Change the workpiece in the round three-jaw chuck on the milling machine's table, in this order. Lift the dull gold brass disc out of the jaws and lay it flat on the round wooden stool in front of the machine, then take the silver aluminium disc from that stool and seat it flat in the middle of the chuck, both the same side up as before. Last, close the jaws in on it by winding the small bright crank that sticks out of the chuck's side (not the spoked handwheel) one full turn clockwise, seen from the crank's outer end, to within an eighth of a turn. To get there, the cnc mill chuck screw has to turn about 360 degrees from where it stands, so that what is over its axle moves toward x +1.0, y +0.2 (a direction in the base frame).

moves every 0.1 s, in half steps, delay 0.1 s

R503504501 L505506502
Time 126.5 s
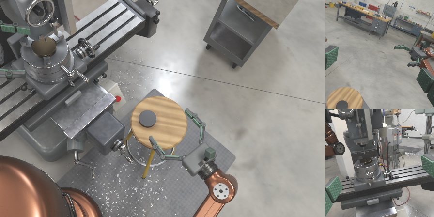C565 R546719333439508579577485561138e556774230 L443681366599515509510494401138e389749408

R510504503 L504504505e464466501
R508518503e507514467 L504516505e451480500
R508536505e511528462 L504532505e437498498
R508554505e513544456 L506550504e437516497
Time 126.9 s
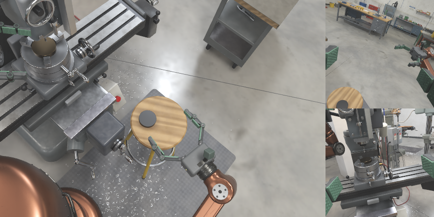C565 R546720333439508579578485561138e556774230 L443683367599514509510494401138e388750408

R508570505e511558457 L506566504e441532497
R508572503e512562459 L507570506e450534498
R508572503e511564462 L507568506e457532499
R506566504e512562463 L504564505e462528502
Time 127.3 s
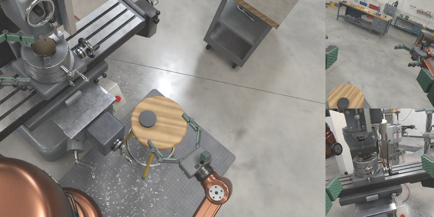C565 R547731333439508579578485561138e558782227 L443692367599514509510494401138e382760407

R507562502e512560465 L503562503e467524502
R507560502e513558467 L503560503e469524503
R507560502e515556466 L503558503e469520503
R505556502e516554468 L503554503e467516504
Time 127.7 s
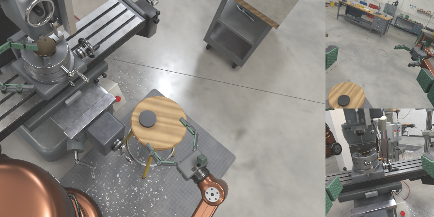C565 R547740333439508579578485561138e559792226 L443702367599514509510494401138e379770407

R505544502e518544469 L501542502e465506505
Re516526470 Le467490502
R504510500 L501510502
hold
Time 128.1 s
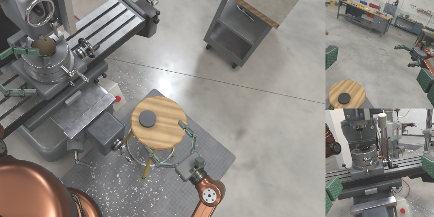C565 R547747333439508579578485561138e562799224 L443708367599514509510494401138e376776407

hold
hold
hold
hold
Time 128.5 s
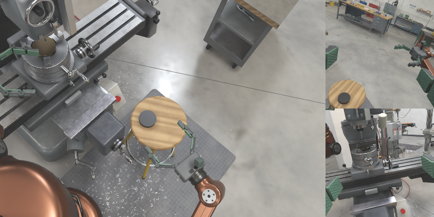C565 R546746333439508579578485561138e562800224 L442708367599514509510494401138e375777407

R486500520496498501480
R465498537492496501500
R436494563486494503500
R415494580480494503500
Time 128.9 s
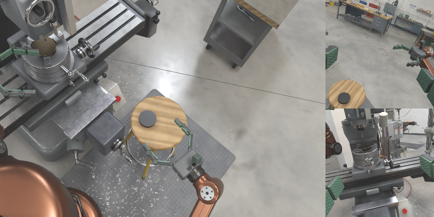C565 R543746336438510578577486563131e562799226 L443709366599514509510494401138e375777407

R402492591478494504500
R396494598477496502500
R394496599477500502500
R393500601477502502500
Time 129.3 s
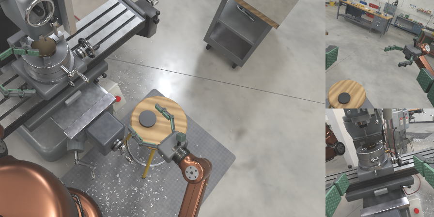C565 R527745350435517574575495566118e564793236 L443709367599514509510494401138e375777407

R393502601477504502500
R393504601477506502500
R393508601478508500500
R393510599480510499500
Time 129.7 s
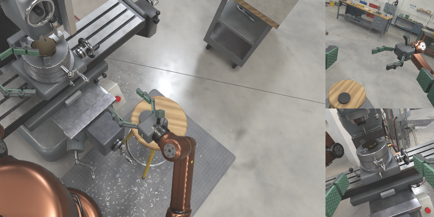C565 R510745365436526572576504565118e563784249 L443709367599514509510494401138e375777407

R393514599482514498500
R393516599485514499500
R393518599485516499500
R392522597487518499500e464410585
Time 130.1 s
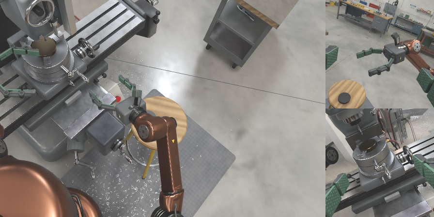C565 R492747380441533573580510560118e560775263 L442709367599514509510494401138e375777407

R390524598488518496500
R389528596492520495500
R390530594494520496500
R390534592496520495500
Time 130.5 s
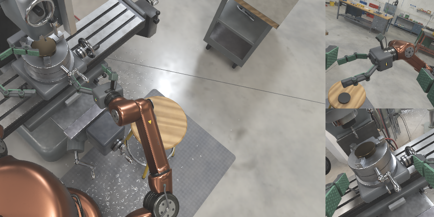C565 R474751394448539576585512552118e553766277 L442709367599514509510494401138e375777407

R389536590498520494500
R388540588502520493500
R387542584506520493500
R386546583508518493500
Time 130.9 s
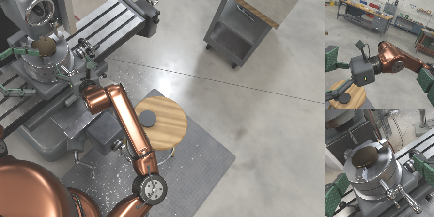C565 R456756408458542580590510542118e542757290 L442709367599514509510494401138e376777407

R388546575512516491500
R392546570512514491500
R408542557512512491500
R429534543510508494500
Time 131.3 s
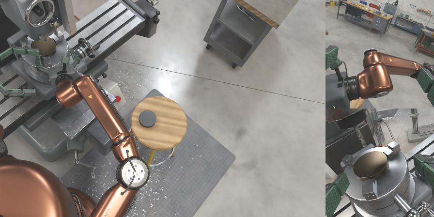C565 R438763419466539586594504535118e527752302 L442709367599514509510494401138e375777407

R457522527
R482512514506502498500
R496504506
hold
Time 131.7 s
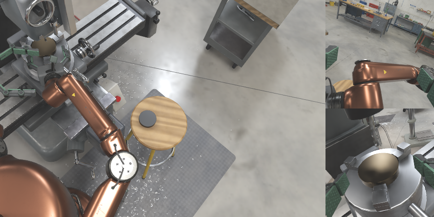C565 R431767423470536588595500532118e518752306 L442709367599514509510494401138e375776407

hold
hold
R492510518497500499500
R483518532
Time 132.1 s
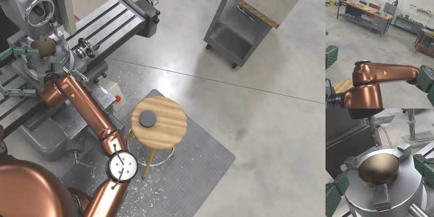C565 R430767423470535589595500532118e518752307 L442709367599514509510494401138e375777407

R471528548
R470536556497502499500
R475540557
R482542552
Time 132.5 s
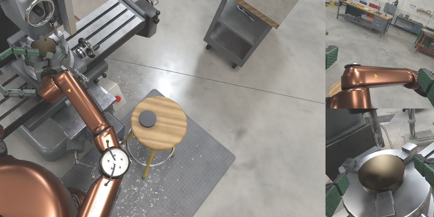C565 R426770430470536588595500532118e511753310 L442709367599514509510494401138e375777407

R487538544
R492534535
R496524523
hold
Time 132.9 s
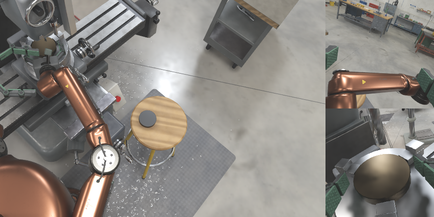C565 R424776436471537588595500531118e502756312 L442709367599514509510494401138e375776407

hold
hold
hold
R502502506500500500460
R502502506500500500460
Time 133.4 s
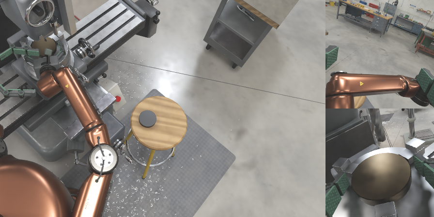C565 R423777437471537588595500531118e501757313 L442709367599514509510494401138e375776407

R502502506500500500460
R501502504498498501460
R501502504498498501460
R502502506498500501460
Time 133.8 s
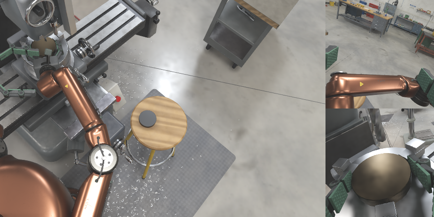C565 R423777437471536589595500531099e501757313 L442709367599514509510494401138e375776407

R502502506500500500490
R502502506500500500490
R502500506500500500490
R502486506
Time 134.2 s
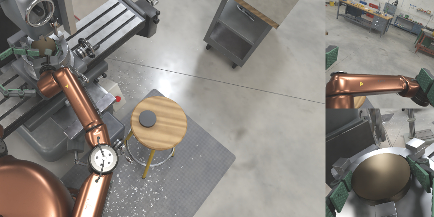C565 R423777437471536589595500531099e501757313 L442709367599514509510494401138e375776407

R503468501501498502500
R508448488
R516432468
R542434441
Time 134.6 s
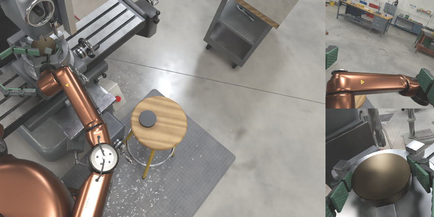C565 R424775437471537588595500531099e502756312 L442709368599514509510493401138e375776407

R571450423
R606468414500502500500
R632480430500506500500
R496492491500500500500 L503504501500500500500
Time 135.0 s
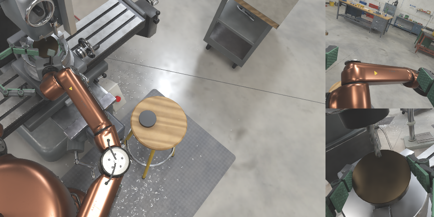C565 R429767431470535589595501531099e511753309 L442709367599514508509494401138e375776407

L501504502
R498488490
hold
hold
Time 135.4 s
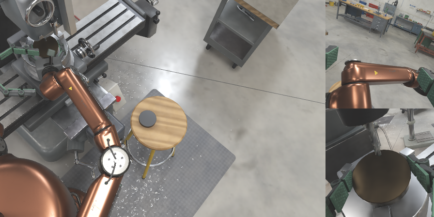C565 R428767431471535589595500531099e511753309 L442709368599514508509493401138e376777407

R504494494
R503498497
R503500497
R502500499
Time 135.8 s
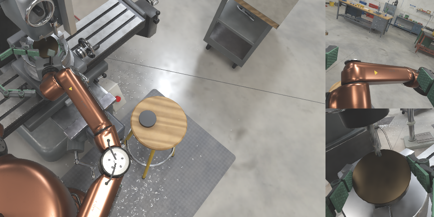C565 R428767431471535589595501531099e511753309 L442709367599514508509494401138e375776407

R502502499
R503502501
R503500501
R503492501
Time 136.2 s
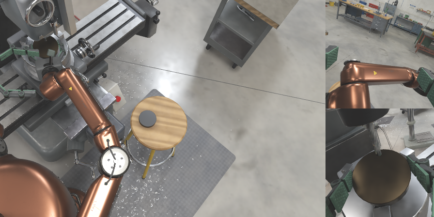C565 R428768431471535589595500531099e510753310 L442709367599514508509494401138e376777407

R503482501
R503474497500498500500
R507472491
R519480476
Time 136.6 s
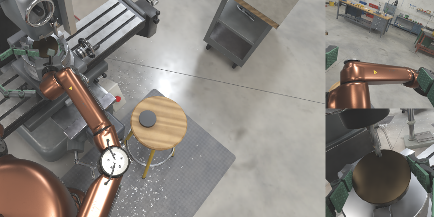C565 R428766431471535589595501531099e510752310 L442709367599514508509494401138e376777407

R534488461500500500500
R571492456500506500500
R603494456499512498500
R634494463497520499500
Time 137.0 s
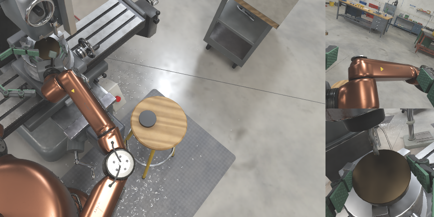C565 R432765426471536589595500531099e516752307 L442709367599514508509494401138e376777407

R649496470496526500500
R656502476496530500500e561470459
R657508478496532500500 L505500502
R657516478496532500500
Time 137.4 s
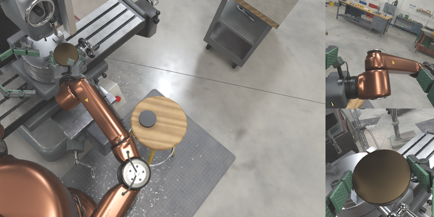C565 R453764421482537591598500519099e529752300 L442709367599514508509494401138e376777407

R656524476494532500500
R655532474494530500500
R655538474494530500500
R651546474496528500500
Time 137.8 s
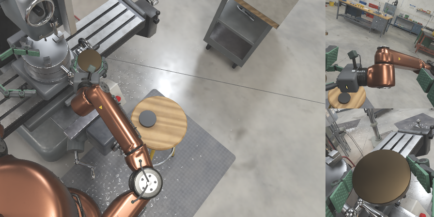C565 R477768417498540591600501502099e539753293 L443709367599514508509494401138e376777407

R647552475496528500500e542500458
R643560475494528500500e538502460
R640566474494526500500e536506460
R636572475494526502500e535510458
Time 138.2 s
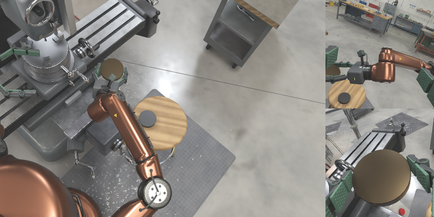C565 R500776413512543590599500487099e547756285 L443709367599514508509494401138e376777407

R634578474494524502500
R629582474494522502500
R627588473494522502500
R620590473494520502500
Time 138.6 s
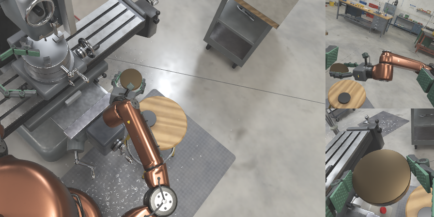C565 R521789409523546586596501473099e552762279 L443709367599514508509494401138e376777407

R618596474494520502500
R614600473494518502500e523528459
R611604472494516502500e521528460
R609606471494516502500e519530460
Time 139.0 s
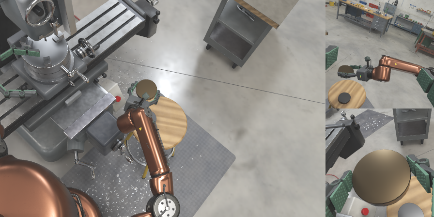C565 R539804405532549581593501463099e555769274 L443709367599514508509494401138e376777407

R604610470494514502500e517532461
R600616470494514502500e515536462
R596618471494512502500e513538463
R592622471494512502500e510538466
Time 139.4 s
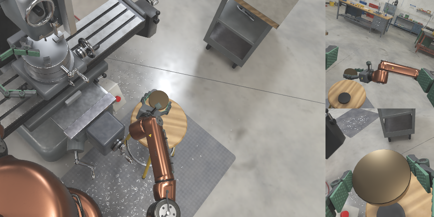C565 R556821401538551577590500455099e556777269 L443709367599514509509494401138e376777407

R587624471494510502500
R581628471493508505500
R576630469493506505500
R571632468493506505500
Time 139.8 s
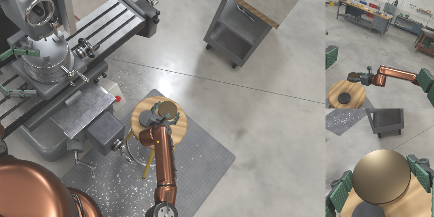C565 R570840396542554573587500450099e555785267 L443709367599514509509494401138e376777407

R567630468493504505500
R559614471493504503500e503530475
R547592478e507518478
R535560484494502502500e513506478
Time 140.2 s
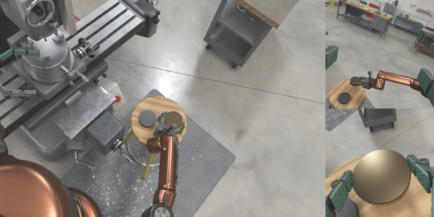C565 R581860391543557570585501448099e552793267 L443709367599514509509494401138e376777407

R524534491
hold
hold
R516508498498502501500
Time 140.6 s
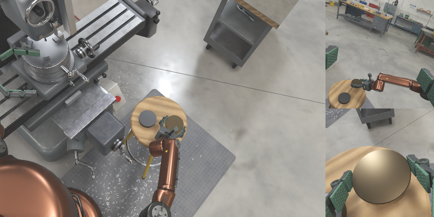C565 R583867389542558569585500448099e550794268 L443709367599514509509494401138e376777407

hold
hold
R520530497
R526554494496504500500
R529574491
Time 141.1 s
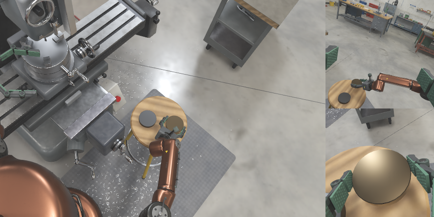C565 R583867389543558569585500447099e550795268 L443709367599514508509494401138e376777407

R535580486496506500500
R539576485496508500500
R543566483
R541552484
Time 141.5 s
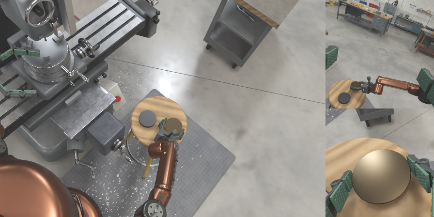C565 R583876388543558569585500447099e546799270 L443709367599514509509494401138e376777407

hold
hold
hold
hold
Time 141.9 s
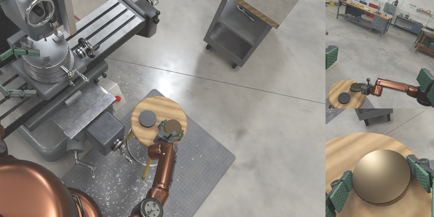C565 R584880388543558569585500447099e543801272 L443709367599514509509494401138e376777407

hold
hold
R525522497496502500519
R521522498
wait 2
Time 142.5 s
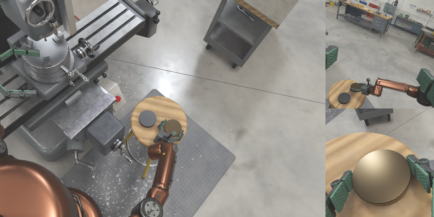C565 R583880389543558569585500448099e543801272 L443709366599514508509494401138e376777407

R535522491
hold
R532530490
R529528493494504502500
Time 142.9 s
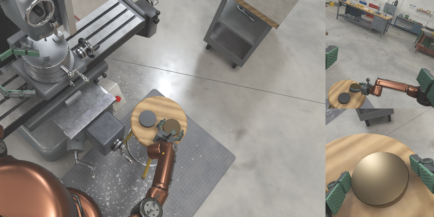C565 R583879389543558569585500447111e543801272 L442709366599514508509494401138e376777407

R528522496
R523504498
R517480500496500501500e553472449
R504454505497496503500
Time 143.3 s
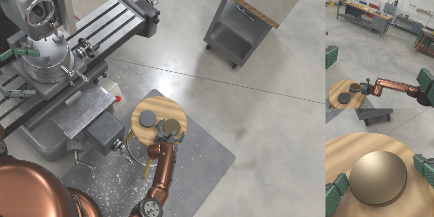C565 R583880388543558569585499447118e543801272 L442709366599514508509494401138e376777407

R490440508499490503500
R463452516504480500500
R436472523510468498500
R415494529516460496500e536498439
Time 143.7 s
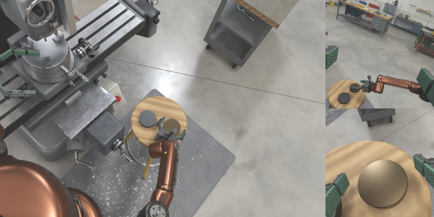C565 R582870388541558570587500450118e550796268 L443709366599514508509494401138e376777407

R406504530518456495500e527512442
R405510530518454495500e518524446
R402512529518454497500e510532449
R404514529518454497500e508530458
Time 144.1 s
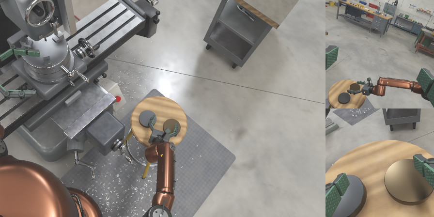C565 R568867392526550583595500470118e552796264 L443709366599514508509494401138e376777407

R406514530519456499500
R418516527517462500500
R434516523513468501500
R459516516509480501500
